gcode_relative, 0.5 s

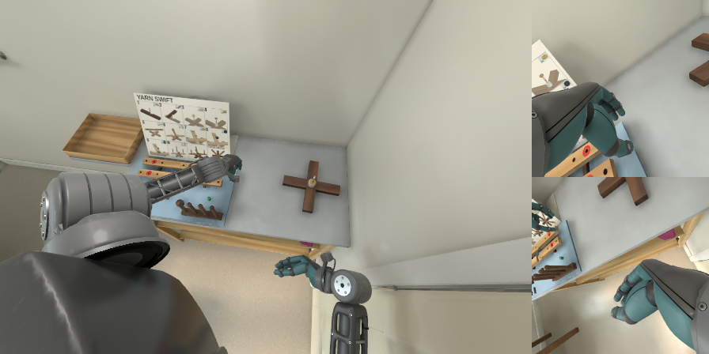R 252 79 172, -87 36 -33, 46 37 -80, 10, tips 15 34 125, 21 59 125, 4 59 125, -12 60 122. L 291 496 101, 4 -4 -100, -68 -74 1, 46, tips 15 -16 124, 24 -78 125, 6 -78 125, -10 -40 66. Base. Head 61 62. Camera 192 56 878, 23 41 -88, 87 -49 0

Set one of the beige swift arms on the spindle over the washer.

T2 G91 G1 X-97.9 Y61.7 Z-6.4 A0.3 B0.7 C2.0 S46.4
